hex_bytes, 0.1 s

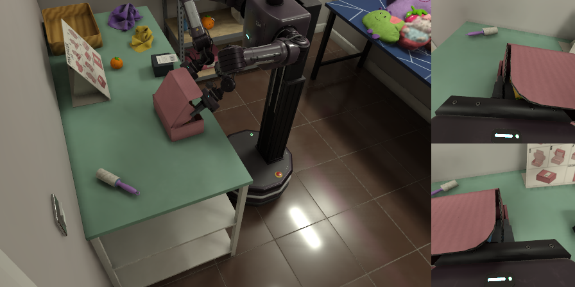R -163 1098 1371, -78 53 -34, -38 3 92, 2. L -61 1099 1157, -76 53 -38, -47 -4 88, 2. Base. Camera 2015, 3 75 66, 100 -4 0

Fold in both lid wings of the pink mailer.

7DC81580280A855807FFF7F28048097FF844803FF8800800800
